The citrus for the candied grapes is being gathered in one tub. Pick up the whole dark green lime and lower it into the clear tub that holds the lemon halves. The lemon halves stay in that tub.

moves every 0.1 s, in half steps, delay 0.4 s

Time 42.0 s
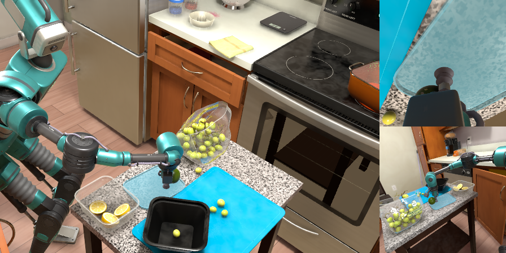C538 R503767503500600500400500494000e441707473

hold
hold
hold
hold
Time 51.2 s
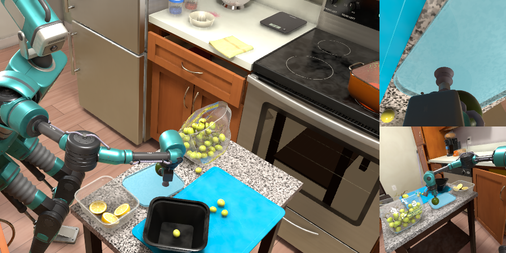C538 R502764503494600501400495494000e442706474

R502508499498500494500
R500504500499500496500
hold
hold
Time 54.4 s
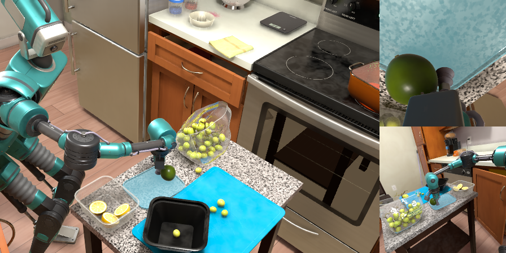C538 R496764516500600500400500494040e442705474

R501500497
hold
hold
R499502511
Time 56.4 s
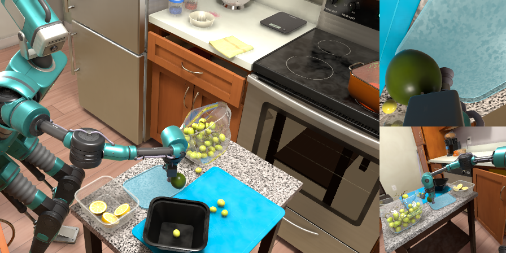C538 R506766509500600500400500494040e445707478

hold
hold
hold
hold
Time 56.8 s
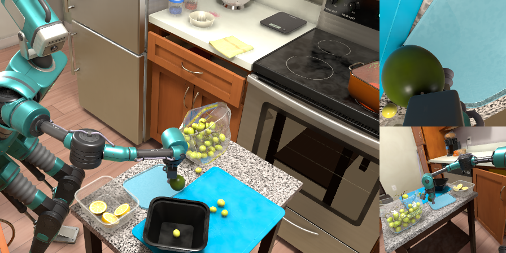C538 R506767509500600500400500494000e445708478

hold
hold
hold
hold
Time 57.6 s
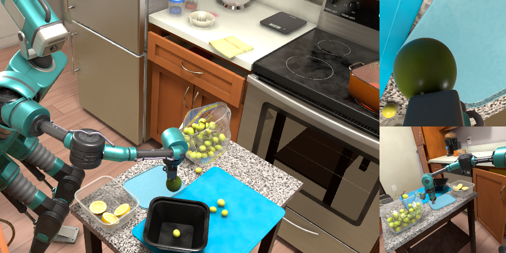C538 R506767509500600500400500494000e445707478

hold
hold
hold
hold
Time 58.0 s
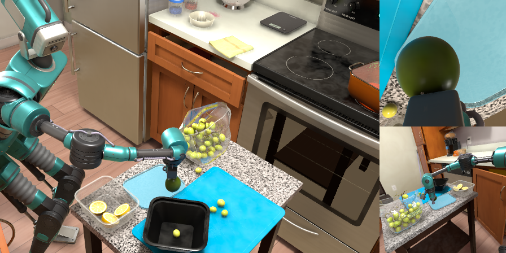C538 R506767509500600500400500494000e445707478

hold
hold
hold
hold
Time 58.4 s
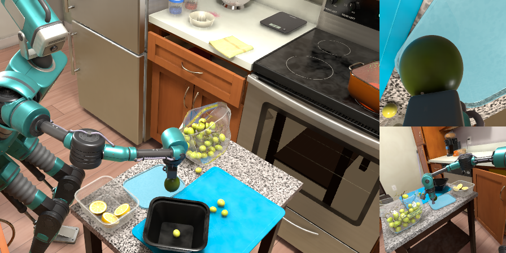C538 R506767509500600500400500494000e445707478

hold
hold
hold
hold
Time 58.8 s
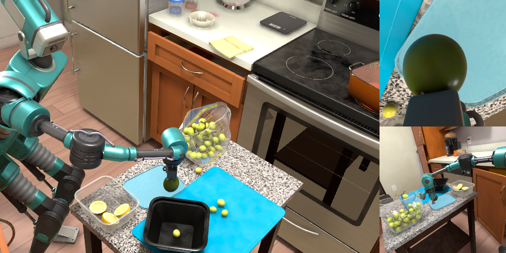C538 R506767509500600500400500494000e445707478

hold
hold
hold
hold
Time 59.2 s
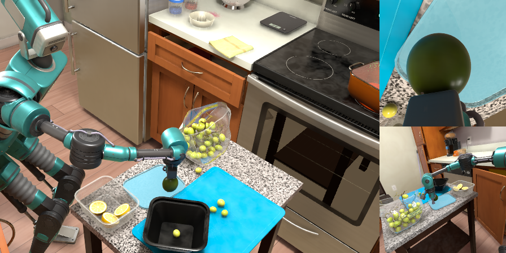C538 R506767509500600500400500494000e445707478

hold
hold
hold
hold
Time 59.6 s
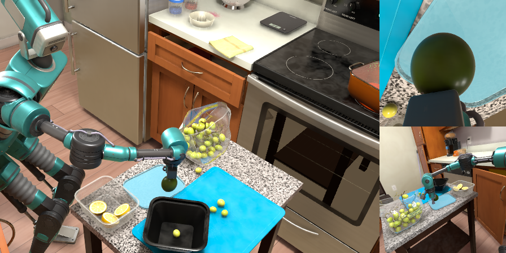C538 R506767509500600500400500494000e445707478

hold
hold
hold
hold
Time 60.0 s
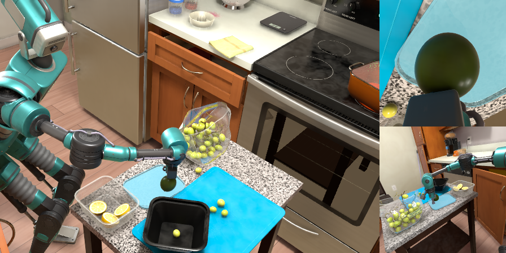C538 R506767509500600500400500494000e445707478

hold
hold
hold
hold
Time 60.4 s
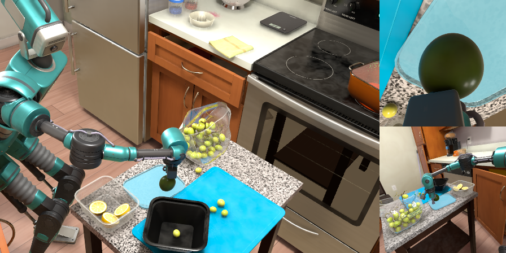C538 R506767509500600500400500494000e445707478

hold
hold
hold
hold
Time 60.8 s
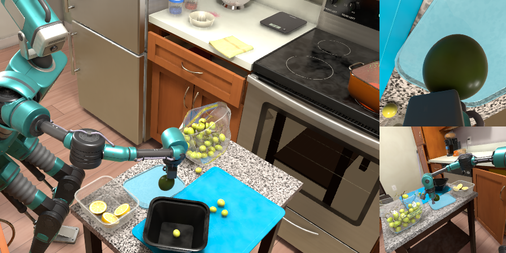C538 R506767509500600500400500494000e445707478

hold
hold
hold
hold
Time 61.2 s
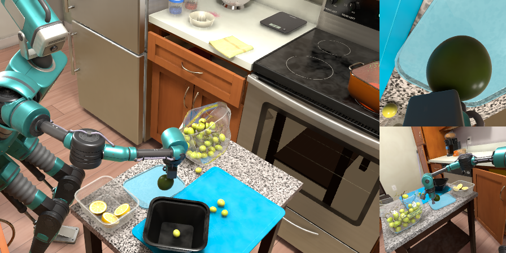C538 R506767509500600500400500494000e445707478

hold
hold
hold
hold
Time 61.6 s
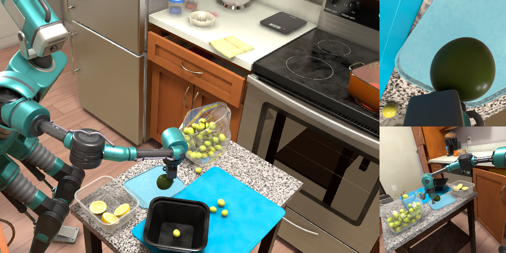C538 R506767509500600500400500494000e445707478

hold
hold
hold
hold
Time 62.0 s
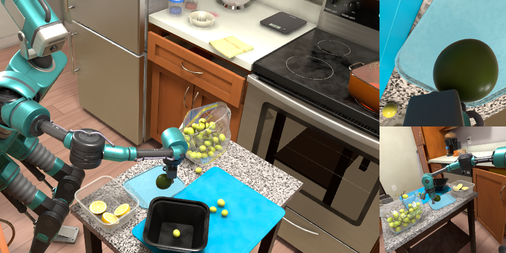C538 R506767509500600500400500494000e445707478

hold
hold
R500500500500500500530
hold
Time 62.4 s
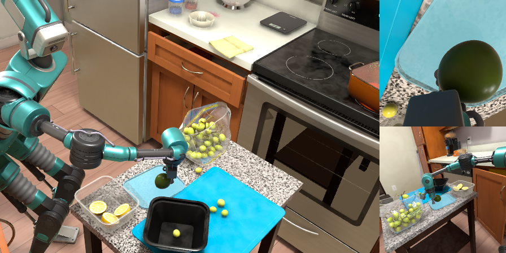C538 R506767509500600500400500494000e445707478

hold
hold
hold
hold
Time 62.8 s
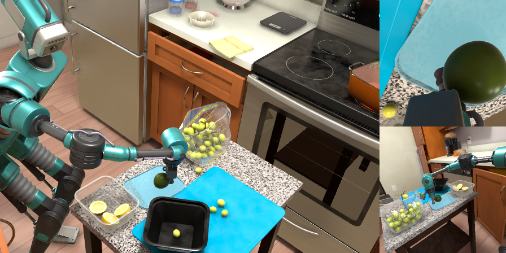C538 R506767509500600500400500494040e445707478

R500494500
R500482500
R500464500
R499440498
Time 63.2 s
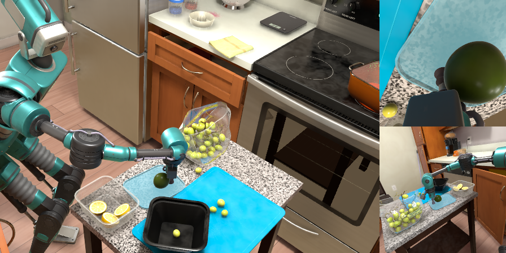C538 R506767509500600500400500494040e445707478

R488430489
R464444474
R444464459e457472441
R436486454e447482435
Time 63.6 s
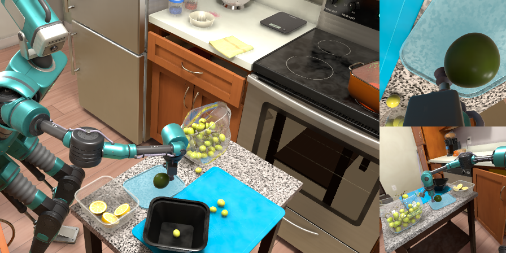C538 R506759509500600500400500494040e444703477

R442500458
R460502469
R477502482
R491502492
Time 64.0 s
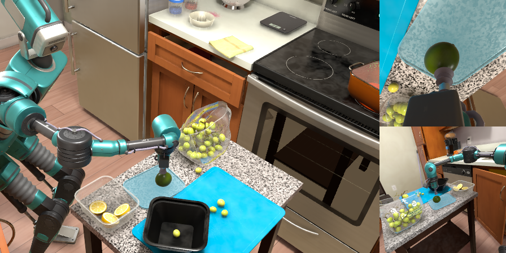C538 R496750501501600500400501494040e435698465

hold
hold
hold
R500502513
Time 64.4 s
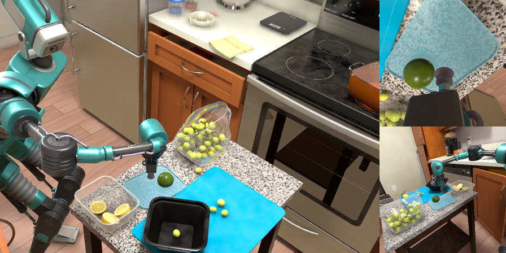C538 R490750497500600500400500494040e430698460

R501508527
R503522541
R505536547
R504550530
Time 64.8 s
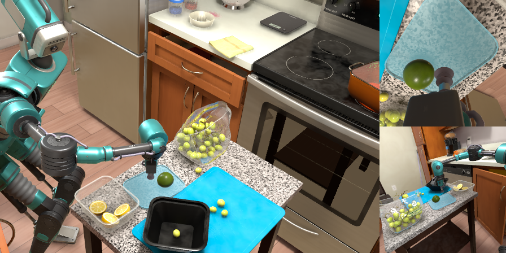C538 R490751498500600500400500494040e431698461

R505558509
R510542499
R518522496
R520508497
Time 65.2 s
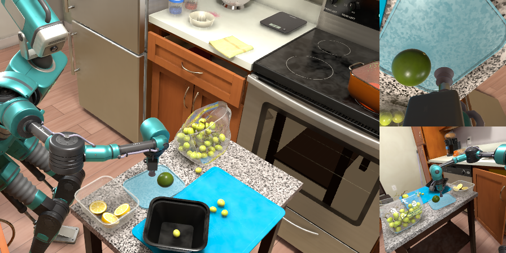C538 R491758506500600500400500494040e435701465

R520502497
R518500496
R518500498
R518500498
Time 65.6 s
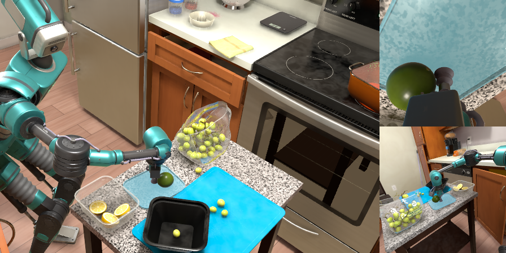C538 R494764505500600500400500494040e437705467

R516500497
hold
R502500499
hold
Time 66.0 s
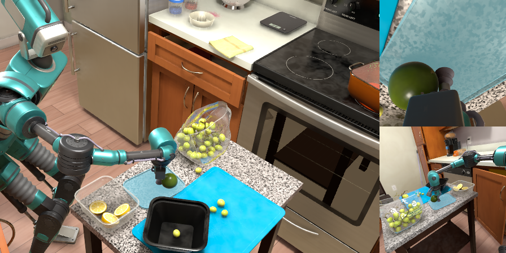C538 R498764505500600500400500494040e439705469

hold
R499500498
R495500491
R493500485
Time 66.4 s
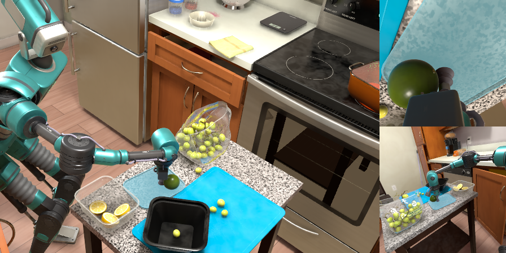C538 R499764505500600500400500494040e439705470

R500500487
R513502494
R518504498
R519502500
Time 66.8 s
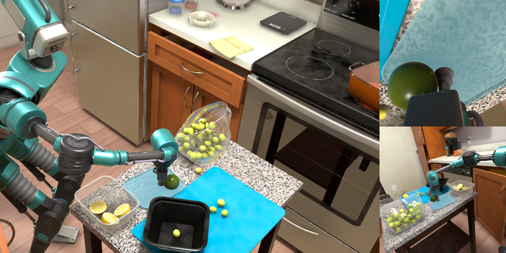C538 R498764502500600500400500494040e438705469

R520502502
R519504500500500500460
R513508500
R506510500
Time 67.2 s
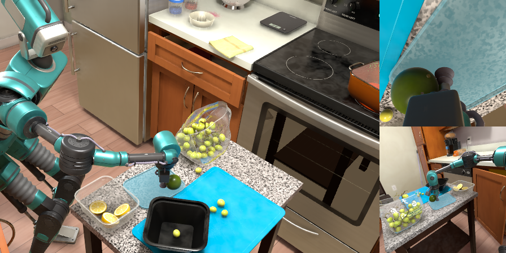C538 R501765502500600500400500494040e440706471

hold
R500502500
hold
R500500500
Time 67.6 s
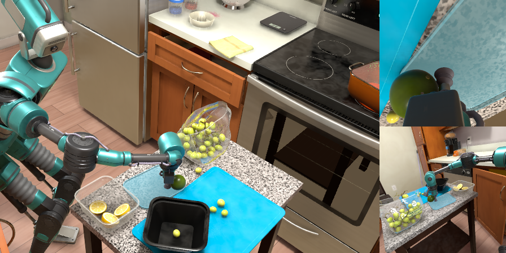C538 R504766502500600500400500494000e442707473

hold
hold
hold
hold
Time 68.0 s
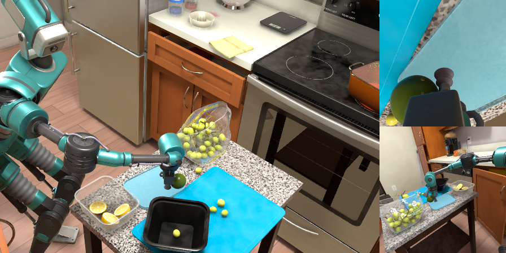C538 R504767502500600500400500494000e442707473

hold
hold
hold
hold
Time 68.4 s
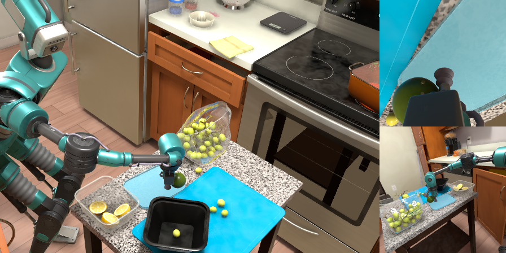C538 R504767502500600500400500494000e442707473

hold
hold
hold
hold
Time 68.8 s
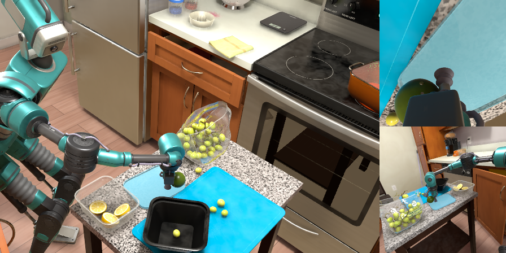C538 R504767502500600500400500494000e442707473

hold
R500494500501500502500
R500488500501500504500
R500480500502500506500
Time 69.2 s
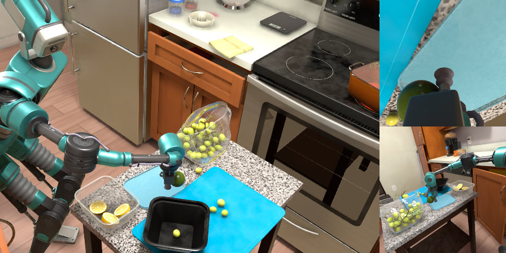C538 R504767502500600500400500494000e442707473

R500472500502500506500
R500460500500500506500
R498450501499500504500
R497442503501500504500
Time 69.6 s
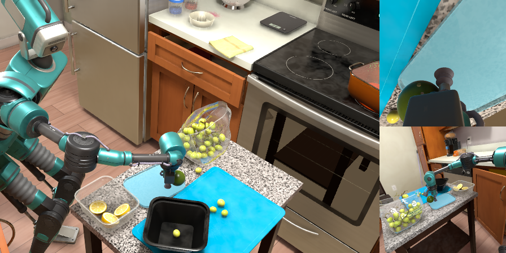C538 R504764502497600501400497494000e442707474

R494438502e497464497
R485442494501492502500
R474450485498484501500
R463470478500474500500
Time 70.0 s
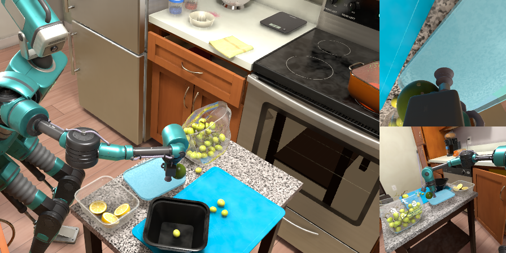C538 R504752502494600502400494494000e443702474

R457490472501468502500
R456500468501466502500
R455502466499464503500
R455502466499464503500
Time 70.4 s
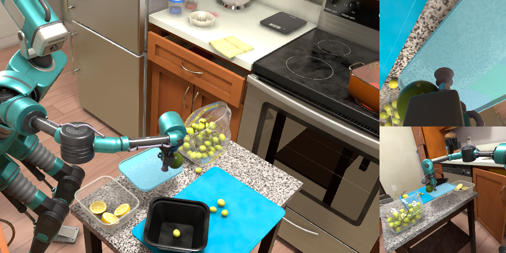C538 R498744500494600500402494482000e438696469

R455502466501464502500
R457500466501464502500
R458500468499464503500
R456502470498466501500
